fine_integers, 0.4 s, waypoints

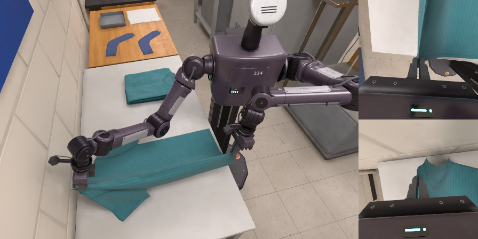R 509 -668 189, 23 -26 -94, -96 -24 -17, 4. L 357 -57 189, 17 -18 -97, -96 -24 -12, 4. Base. Camera 849 -289 987, -65 0 -76, 1 100 -1
50885,-66790,18916,23685,-19047,5391,353,35724,-5739,18878,24112,-19135,3816,408,0,0,0

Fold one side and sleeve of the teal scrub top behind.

51573,-66378,21477,23690,-19048,5391,463,36445,-5323,21439,24110,-19119,3749,453,-18,31,3
